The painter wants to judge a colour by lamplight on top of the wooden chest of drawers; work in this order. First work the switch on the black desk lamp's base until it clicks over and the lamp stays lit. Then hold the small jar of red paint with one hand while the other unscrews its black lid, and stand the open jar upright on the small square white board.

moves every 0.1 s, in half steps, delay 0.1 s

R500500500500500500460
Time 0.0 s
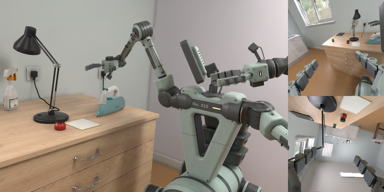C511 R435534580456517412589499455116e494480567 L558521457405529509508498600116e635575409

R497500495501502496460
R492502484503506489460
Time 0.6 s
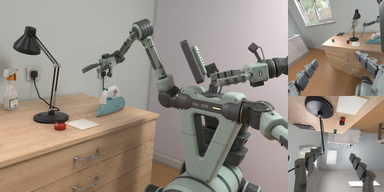C511 R431534571452533419582485445086e494479554 L558521457405529509508498600116e635575409

R464510431519528454460e514524375
R462512433522530457460e531520393
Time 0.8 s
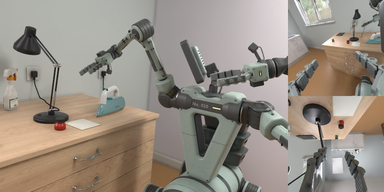C511 R427535563451547427572475436056e494481540 L558521457405529509508498600116e635575409

R461514436523532461460e529530396
R461516438526534464465e514548391
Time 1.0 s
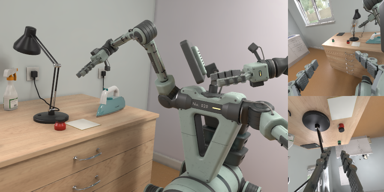C511 R423537556452561437560470426027e497483528 L558521457405529509508498600116e635575409

R458520441529536468500
R457522443530538472500
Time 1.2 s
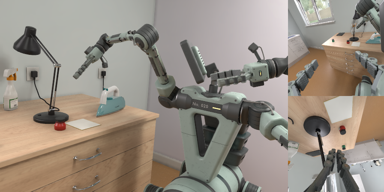C511 R418539549454574451545472415000e499489516 L558521457405529509508498600116e635575409

R456528447531540478500e495590406
R454532450533542483500e491598416
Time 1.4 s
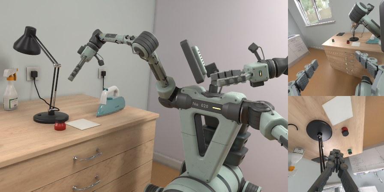C511 R413542543456583467530479407000e499496505 L558521457405529509508498600116e635575409

R454534456532546488500
R454534464530548495500
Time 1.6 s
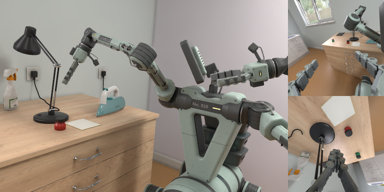C511 R408545538457589485513490401000e498507495 L558521457405529509508497600116e635575409

R455538470529548501500
R457542476528548505500
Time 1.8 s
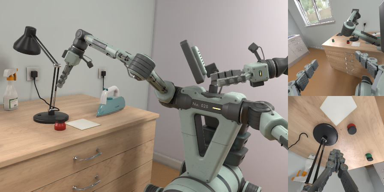C511 R403549534458591504495502400000e497517489 L558521457405529509508498600116e635575409

R458544482523550511500
R458544490520550515500
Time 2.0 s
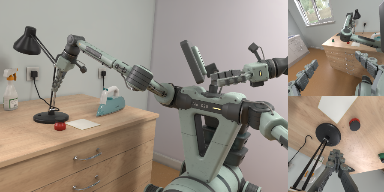C511 R398554531458588521476512404000e496528484 L558521457405529509508498600116e635575409

R459546494517552516500
R462546497513552519500
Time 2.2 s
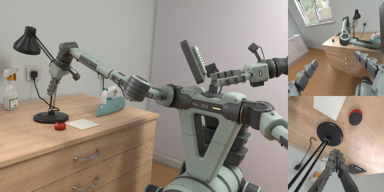C511 R394559530459584536458518411000e494538482 L558521457405529509508498600116e635575409

R464546503508552523500
R467544506502552524500
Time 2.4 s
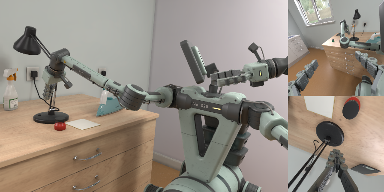C511 R390564530461579548440518422000e491546482 L558521457405529509508498600116e635575409

R469544508500550525500
R471544509498548525500
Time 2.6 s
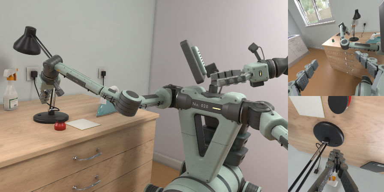C511 R386569531465575556424512436000e487553484 L558521457405529509508498600116e635575409

R477536508499538521500
R485522506499524513500
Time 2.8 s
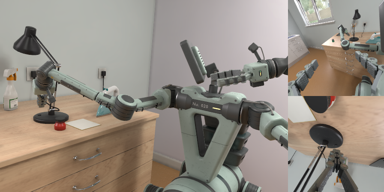C511 R383574532468572562413505450000e483558486 L558521457405529509508497600116e635575409

R492510502498514507500
R496506501
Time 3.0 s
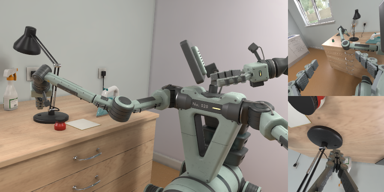C511 R382576533471571564410501457000e480560488 L558521457405529509508497600116e635575409

hold
hold
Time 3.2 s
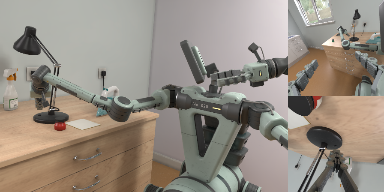C511 R381576533471571564409500459000e479560489 L558521457405529509509497600116e635575409

R500500502
R495504512500500502500
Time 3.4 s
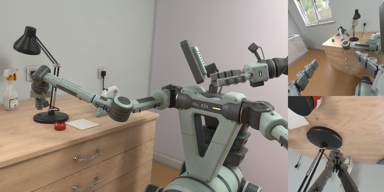C511 R381576533471571564409500458000e479560489 L558521457405529509509497600116e635575409

R489510523
R480520542
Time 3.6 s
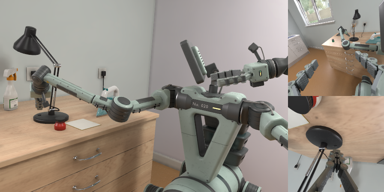C511 R381577534470571564409500458000e479561489 L558521457405529509509497600116e635575409

R475524554
R476530552
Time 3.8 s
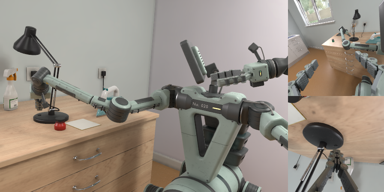C511 R378579540471571564409500459000e477562491 L558521457405529509509497600116e635575409

R481532540
R489530523500500500500
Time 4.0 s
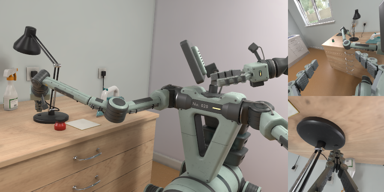C511 R376583545471571564409500459000e475563493 L558521457405529509509497600116e635575409

R498528509
R500520502
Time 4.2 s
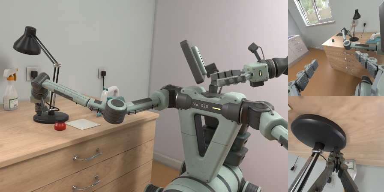C511 R375586547471571564409500459000e474565494 L558521457405529509509497600116e635575409

R500516500
hold
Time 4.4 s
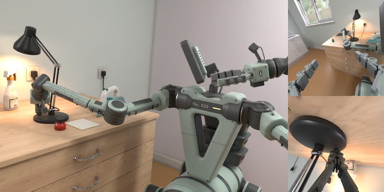C511 R375587547470570565409499459000e474566494 L559521457405529509509497600116e635575409

hold
R498504500 L494502500500500500466
R500488498 L490504501
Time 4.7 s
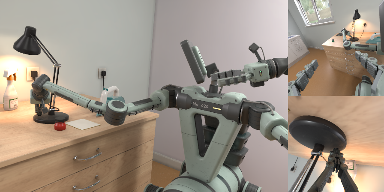C511 R375587547470570565409499459000e474566494 L559521457405529509509497600116e635575409

R505460486 L484506502500502500500
R512434472498502500514 L478510502
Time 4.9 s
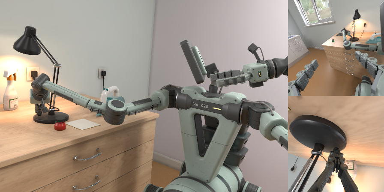C511 R375586547471571564409500459000e474565494 L558522457405529509509497600114e635575409

R524434463488514509500 L469514502500504500500
R535452460475528517528 L464518503
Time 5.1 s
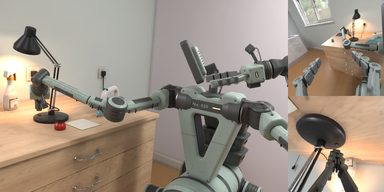C511 R376579544471571564409500459000e474561494 L555523457405529510509497600093e633576409

R540470463468538521500 L457520503500504500500
R540482469466542521540 L453522504500504500500
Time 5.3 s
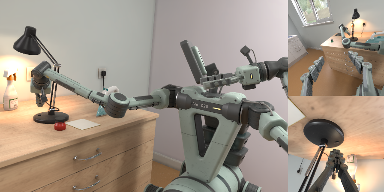C511 R380573540473575560405490469000e476557492 L551525457405529511511497599082e631578409

R536490472466546519537 L452522506500506500500
R536492472466548519539 L452522506498506500500
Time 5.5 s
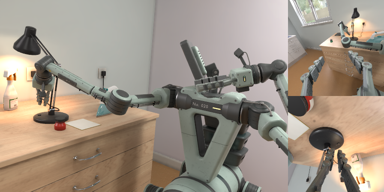C511 R384571536475580555403479486017e478554491 L546527458405529513513497599082e628580409

R537492474467548517500 L452522508498504500500
R537494474469548514519 L452524508500504500500
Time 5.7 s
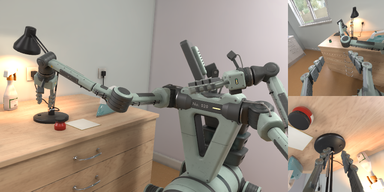C511 R388570533478585548404472507045e479551490 L540529458406529515515498599082e625582410

R535496477470550512500 L453522510500506500500
R533498475471550509500 L453522510e463518507
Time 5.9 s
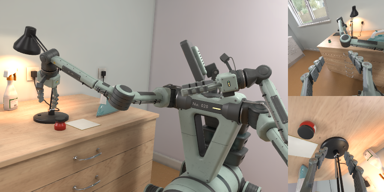C511 R392569530481589541409468528062e480548489 L535532459406530517517498599082e622584410

R533498475471550507500 L453522512500504500500
R533500475471552507500 L453522512500506500500
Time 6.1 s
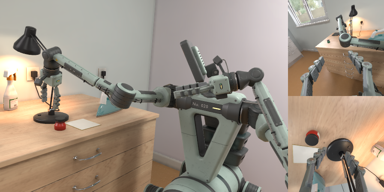C511 R396569527485593534418469548064e481546488 L530535460406530518519498598082e618586411

R531502478472554505500e512468497 L453522512500506500500
R530504478474554503500e516454498 L454520514500504500500
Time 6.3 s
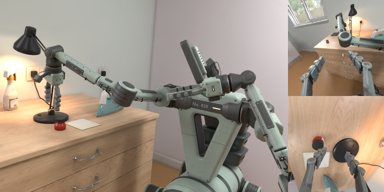C511 R400569525488596526430473566064e482545488 L525537462407530521521498598082e614588412

R528504479475554500500e520450499 L458518515500504500500
R528506479477554498500e513464501 L462518514500504500500
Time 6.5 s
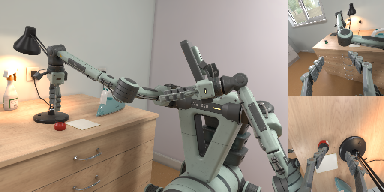C511 R403570522491598519446480582064e484540487 L519539463407530522523498597082e610590413

R526506481478552495500e505470505 L470516512500504500500
R523508484480548495500e508464506 L476512510
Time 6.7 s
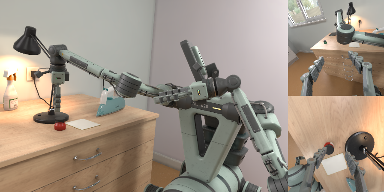C511 R406570520495599511464488593064e486535487 L515541465408530524525498597082e608591414

R517506487486536495500e509474504 L485508506
R512504491491522496500 L491504504498502500500
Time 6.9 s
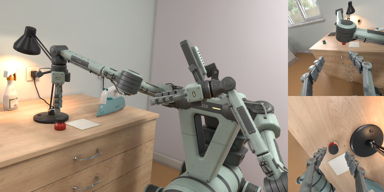C511 R409571518498600504482496598064e487532488 L512543466408530525526498597082e606592414

R505502497496510499500
L500500500500500500500
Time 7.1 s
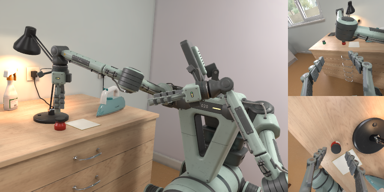C511 R410572517500600500491500600064e488531488 L511543467408530525526499597082e605592415

R500498500500500500500
R500500500
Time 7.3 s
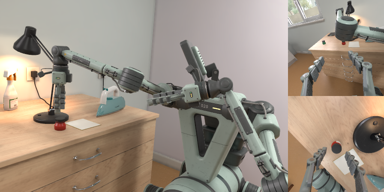C511 R410571517500600500492500600064e488530488 L511543467408530525526499596082e605592415

hold
Re508472506
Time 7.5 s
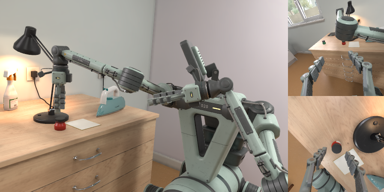C511 R410571517500600500492500600064e488530488 L511543467408530525526499597082e605592415

Re516442514
Re518432520
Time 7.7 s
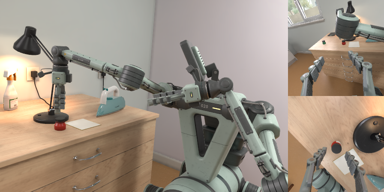C511 R410572517500600500492500600064e488528489 L511543467408530525526499597082e605592415

Re517434525
Re514436531
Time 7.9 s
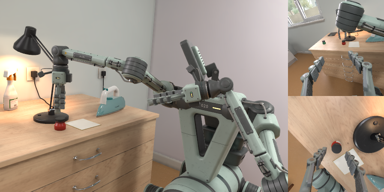C511 R410571517500600500492500600064e490521491 L511543467408530525526499597082e605592415

Re511438536
Re510440539
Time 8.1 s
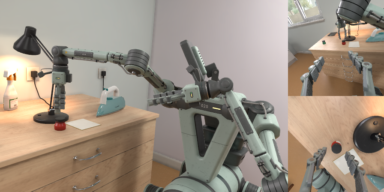C511 R410572517500600500492500600064e492514494 L511543467408530525526499597082e605592415

Re506446540
hold
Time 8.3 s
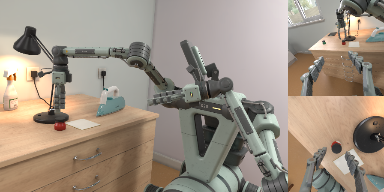C511 R410571517500600500492500600064e493507498 L511543467408530525526499597082e605592415

Re501488510
hold
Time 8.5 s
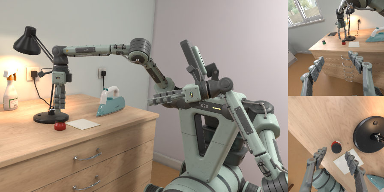C511 R410571517500600500492500600064e494503501 L511543467408530525526499597082e605592415

hold
hold
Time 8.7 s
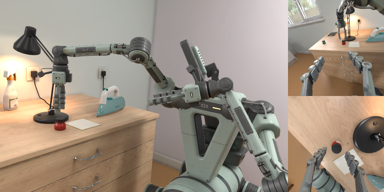C511 R410571517500600500492500600064e494503502 L511543467408530525526499597082e605592415

R500512500
R502526500
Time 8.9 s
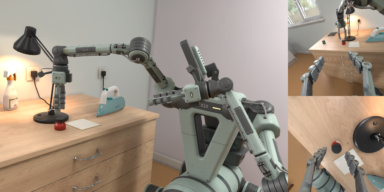C511 R410572517500600500492500600064e494503502 L511543467408530525526499597082e605592415

R502540500
R500544500500500500488
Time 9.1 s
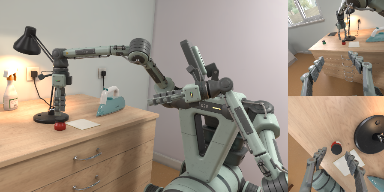C511 R410575517500600500492500600064e494504501 L511543467408530525526499597082e605592415

R500536502
R500522500
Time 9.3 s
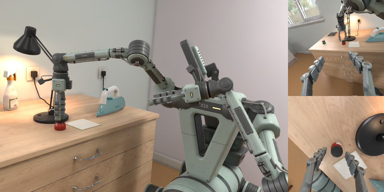C511 R410580517500600500492500600064e493505500 L511543467408530525526499597082e605592415

R502510500
hold
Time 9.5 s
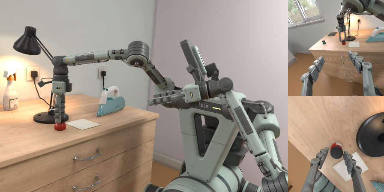C511 R410582517500600500492500600052e492506499 L511543467408530525526499597082e605592415

R500500500
R498500500500500500460
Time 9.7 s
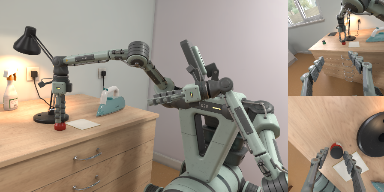C511 R411582517500600500492500600052e493506499 L511543467408530525526499597082e605592415

R500500500500500500460
R500500500500500500460
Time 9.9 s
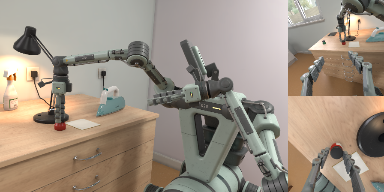C511 R410582517500600500492500600042e492506499 L511543467408530525526499597082e605592415

R500500498500500500490
R500500500500500500490
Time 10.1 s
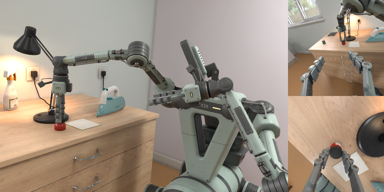C511 R411582517500600500492500600041e493506499 L511543467408530525526499597082e605592415

R500500500500500500490
hold
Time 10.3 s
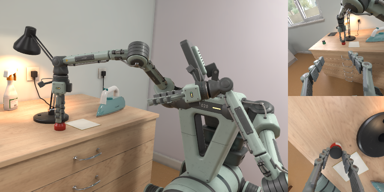C511 R411582517500600500492500600040e493507499 L511543467408530525526499597082e605592415

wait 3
R500488500e502490508 L487504505500502500500
R503476503 L472512513
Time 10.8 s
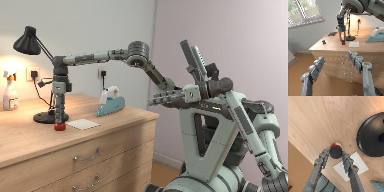C511 R411582517500600500492500600040e493507499 L511543467408530525526499597082e605592415

R519468520500504500500 L453522526500506500500
R541470539500508500500 L435532537500508500500
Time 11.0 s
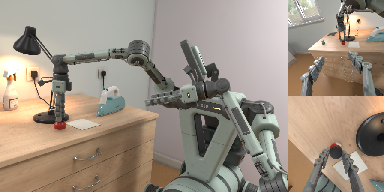C511 R411580517500600500492500600040e493505500 L508545468408530526527499596082e603593415

R555482552500510500500 L425536544500510498500
R560494559500510498500e538472505 L422538551498510499500
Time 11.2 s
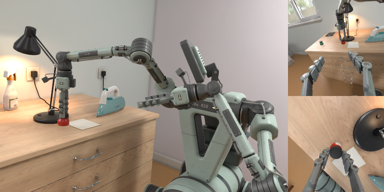C511 R415577521500600500495500600040e497502500 L501548472409530529530499595082e598594418

R563500560500512498500e535474508 L423538555498510500500
R560500559501512498500e532480504 L424536559500510500500
